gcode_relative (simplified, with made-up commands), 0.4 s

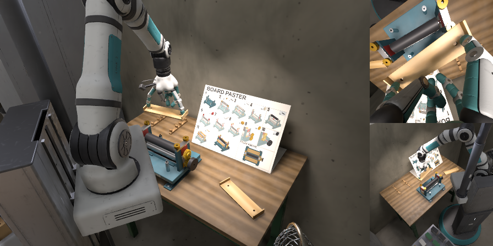R 311 452 268, 0 1 -100, 72 69 1, 27, tips 0 28 100, 88 -26 144, 11 15 147, -11 15 146, -87 -25 145. Base. Camera 139 -543 841, 19 81 -56, 95 -29 -9

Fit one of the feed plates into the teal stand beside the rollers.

G91 G1 X15.7 Y-13.8 Z-72.5 A-0.3 B-0.1 C-7.0 S27.0
